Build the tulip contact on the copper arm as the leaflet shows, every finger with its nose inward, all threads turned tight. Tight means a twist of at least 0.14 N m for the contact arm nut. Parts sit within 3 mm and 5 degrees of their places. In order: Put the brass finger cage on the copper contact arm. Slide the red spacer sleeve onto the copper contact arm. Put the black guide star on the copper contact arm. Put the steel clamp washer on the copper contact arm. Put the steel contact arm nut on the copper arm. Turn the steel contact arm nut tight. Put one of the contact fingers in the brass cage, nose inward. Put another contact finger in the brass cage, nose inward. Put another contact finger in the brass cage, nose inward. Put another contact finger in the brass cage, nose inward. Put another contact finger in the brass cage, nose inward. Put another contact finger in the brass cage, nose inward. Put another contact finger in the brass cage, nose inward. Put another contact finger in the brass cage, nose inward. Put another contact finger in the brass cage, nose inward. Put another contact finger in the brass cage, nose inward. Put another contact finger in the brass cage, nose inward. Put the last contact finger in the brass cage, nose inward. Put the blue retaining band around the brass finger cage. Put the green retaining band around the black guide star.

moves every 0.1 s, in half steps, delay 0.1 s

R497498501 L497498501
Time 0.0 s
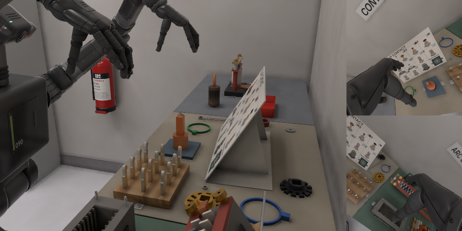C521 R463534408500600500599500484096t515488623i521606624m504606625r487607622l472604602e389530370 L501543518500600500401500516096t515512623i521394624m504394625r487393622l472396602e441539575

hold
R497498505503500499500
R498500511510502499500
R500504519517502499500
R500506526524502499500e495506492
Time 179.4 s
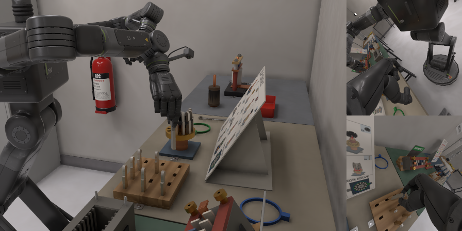C521 R498582465501600499541499409004t515532624i516559625m507544565r490541557l478540552e433522432 L460569580500600500555500583029t516484607i516422608m506457574r490460566l479461559e434540658

R522440617498406499500e505474518
R521442614499406497500e508484517
R522442612501406498500r500502499e510488518
R524444609501406498500e513494520
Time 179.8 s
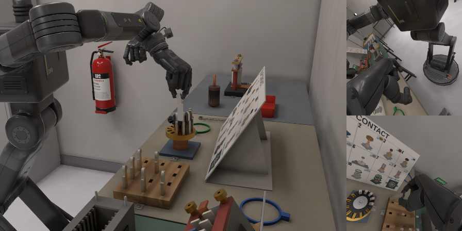C521 R503570490501600499590498455004t515532624i516559625m507545563r490542556l478541551e435517436 L461569580500600500555500583029t516484607i516422608m506457574r490460566l479461559e434540658

R525448607503404499500e518502524
R521472595503404499500e523518523
R518500579504408498500e526534519
R511548545504420498500
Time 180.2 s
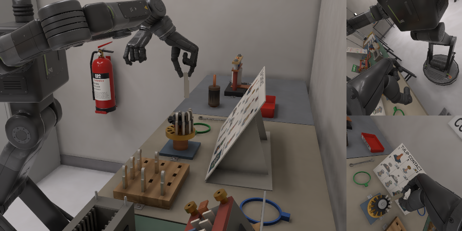C521 R509561512502600500597499524004t515532624i516559625m507545563r490543556l478541551e439517441 L461569580500600500555500583029t516484607i516422608m506457574r490460566l479461559e434540658

R504582512503436499500
R499584497503462499500
R499560494503486499500
R497532498
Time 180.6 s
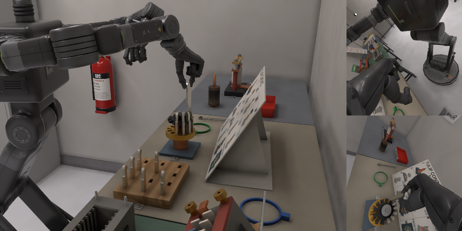C521 R511574518502600502576497565004t515532624i516559625m507545563r490543556l478541551e442529441 L461569580500600500555500583029t516484607i516422608m506457574r490460566l479461559e434540658

hold
hold
hold
R498502499499502502500
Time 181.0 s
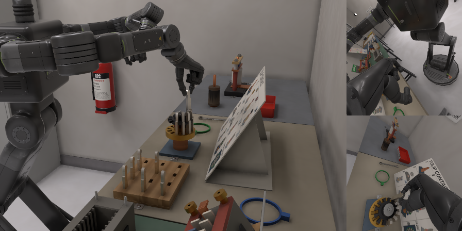C521 R511579518502600502575497566004t515532624i516559625m507545563r490543556l478541551e442532440 L460569580500600500555500583029t516484607i516422608m506457574r490460566l479461559e434540658

R500508500
R500512500499502502500
R498510499500502500500
R496504499t503516495
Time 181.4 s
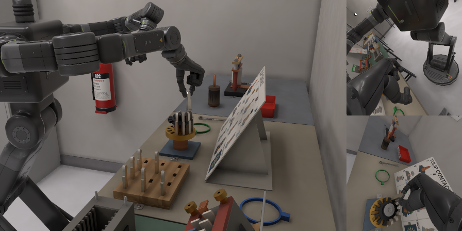C521 R511581518501600501576498565004t515532624i516559625m507545563r490543556l478541551e442532441 L461569580500600500555500583029t516484607i516422608m506457574r490460566l479461559e434540658

hold
R497498498
hold
R498498499
